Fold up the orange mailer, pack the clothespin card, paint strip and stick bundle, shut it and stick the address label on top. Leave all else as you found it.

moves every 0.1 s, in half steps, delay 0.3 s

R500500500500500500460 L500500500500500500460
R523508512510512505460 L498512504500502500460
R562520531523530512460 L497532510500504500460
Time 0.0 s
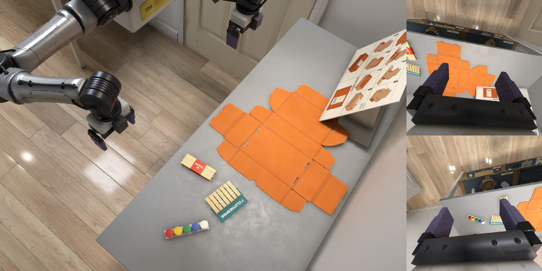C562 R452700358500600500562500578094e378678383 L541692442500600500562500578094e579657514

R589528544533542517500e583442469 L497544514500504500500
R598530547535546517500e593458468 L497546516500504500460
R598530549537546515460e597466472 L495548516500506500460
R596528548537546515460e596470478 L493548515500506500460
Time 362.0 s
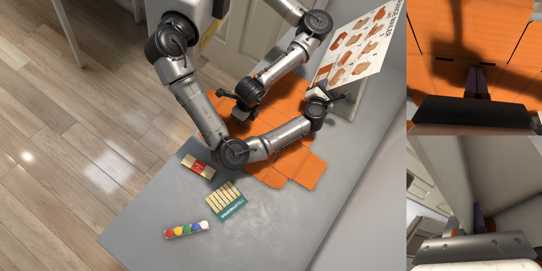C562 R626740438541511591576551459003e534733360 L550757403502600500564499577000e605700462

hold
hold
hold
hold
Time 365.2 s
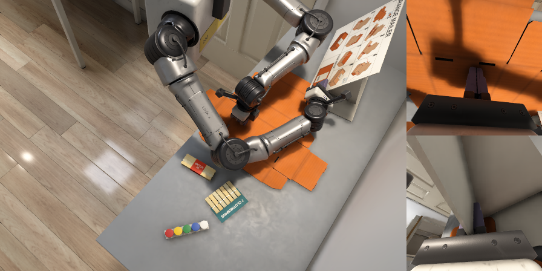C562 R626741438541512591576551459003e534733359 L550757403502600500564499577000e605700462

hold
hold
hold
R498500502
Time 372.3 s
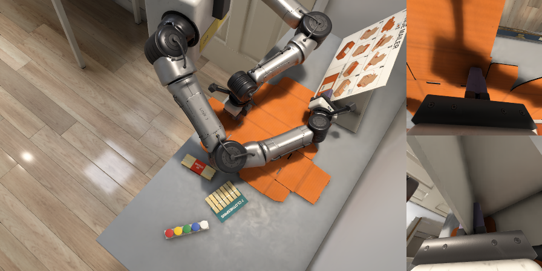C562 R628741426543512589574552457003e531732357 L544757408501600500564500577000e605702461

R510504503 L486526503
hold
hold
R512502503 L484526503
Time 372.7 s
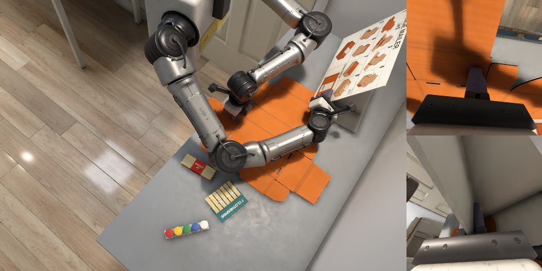C562 R628740426544512589574552457003e532732357 L544757408501600500564499577000e605702461

hold
R512504503
hold
hold
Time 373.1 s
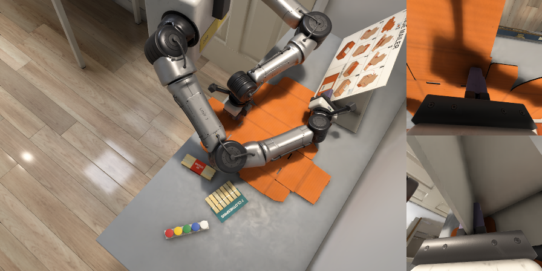C562 R629740426544512589574552457003e532732357 L544757408501600500564499577000e604702461

hold
hold
hold
R512504503
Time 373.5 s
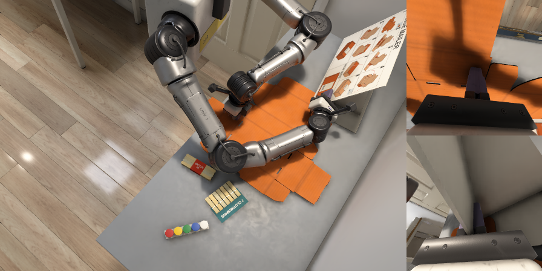C562 R629740426544512589574552457003e532732357 L544757408501600500564499577000e604702461

hold
hold
R514504503
L484528505
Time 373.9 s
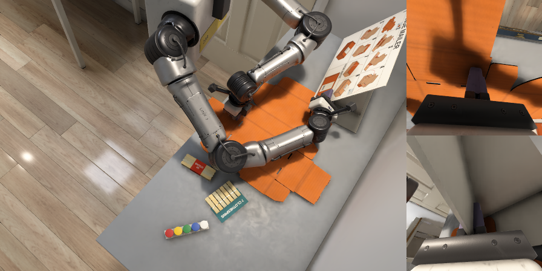C562 R629740426544512589574552457003e532732357 L544757408501600500564499577000e604702461

hold
hold
hold
R514504505
hold
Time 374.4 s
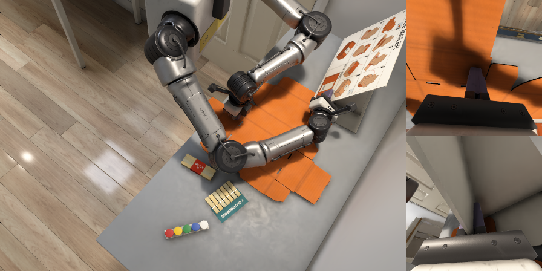C562 R629740426544512589574552457003e532732357 L544757408501600500564499577000e604702461

hold
hold
hold
hold
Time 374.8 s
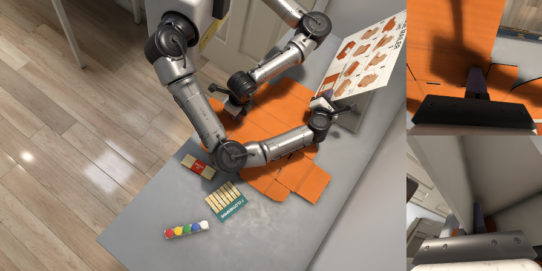C562 R629740426544512589574552457003e532732357 L544757408501600500564499577000e605702461

hold
R514504505
hold
hold
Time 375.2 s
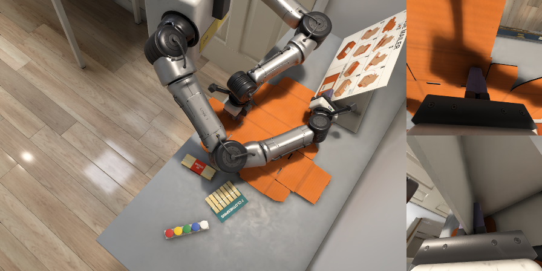C562 R629740426544512589574552457003e532732357 L544757408501600500564499577000e604702461

R514504505
hold
hold
R514502505
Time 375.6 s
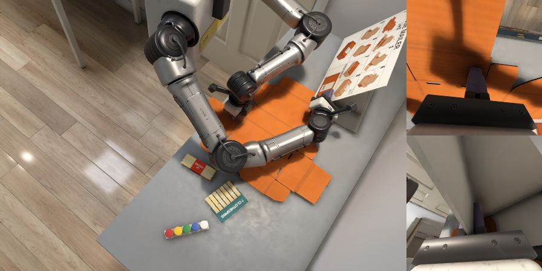C562 R629740426544512589573552457003e532732357 L544757408501600500564499577000e605702461

hold
hold
hold
hold
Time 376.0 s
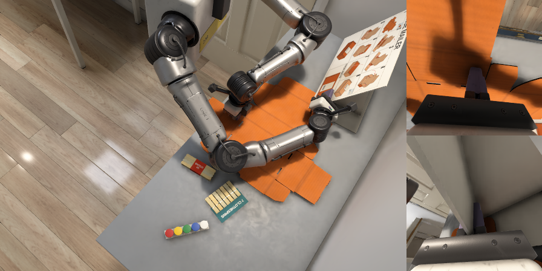C562 R629740426544512589573552457003e532732357 L544757408501600500564499577000e605702461

hold
hold
hold
hold
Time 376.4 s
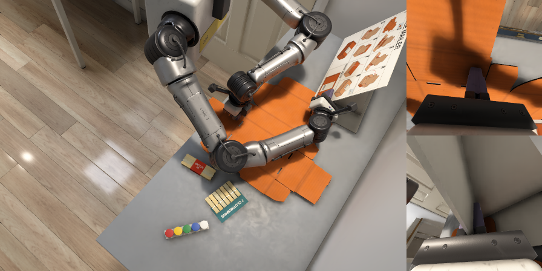C562 R629740426544512589573553457003e532732357 L544757408501600500564499577000e605702461

hold
hold
hold
hold
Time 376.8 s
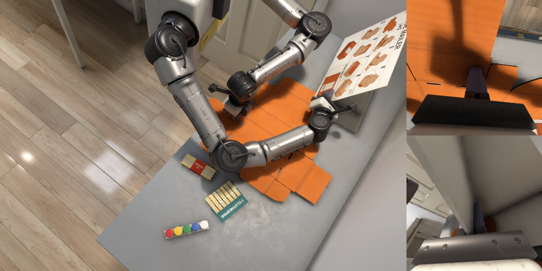C562 R629740426544512589573553457003e532732357 L544757408501600500564499577000e605702461

hold
hold
R514502505
hold
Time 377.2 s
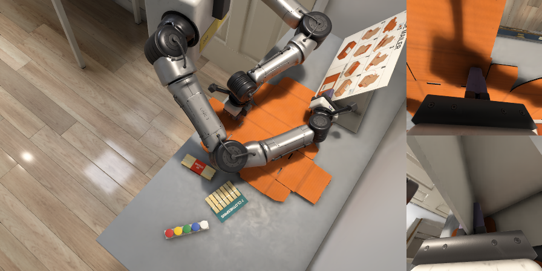C562 R629740426544512589573553457003e532732357 L544757408501600500564499577000e604702461

hold
L482528504
hold
hold
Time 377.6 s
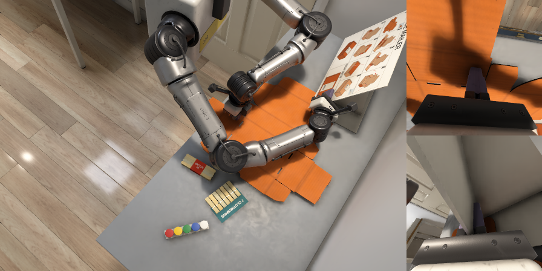C562 R629740426544512589573553457003e532732357 L544757408502600500564499577000e605702461

R513504507
hold
hold
hold
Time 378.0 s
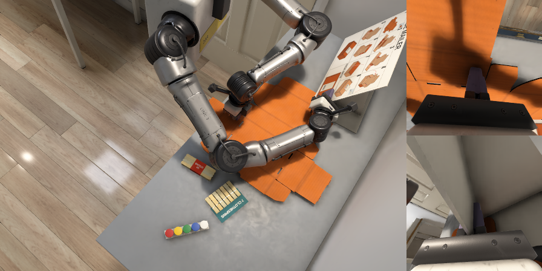C562 R629740426544512589573553457003e532732357 L544757408502600500564499577000e604702461

R515502507
hold
hold
hold
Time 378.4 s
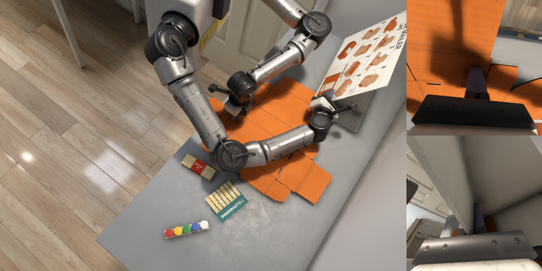C562 R629740426544512589573553456003e532732357 L544757408502600500564499577000e604702461

hold
hold
hold
hold
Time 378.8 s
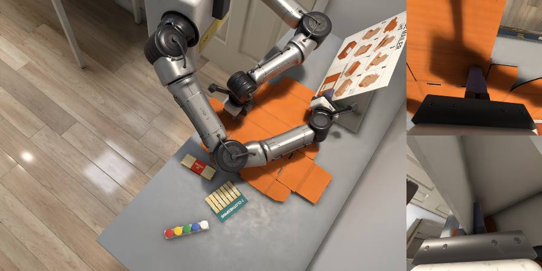C562 R629740426544512589573553456003e532732357 L544757408502600500564499577000e604702461

hold
hold
hold
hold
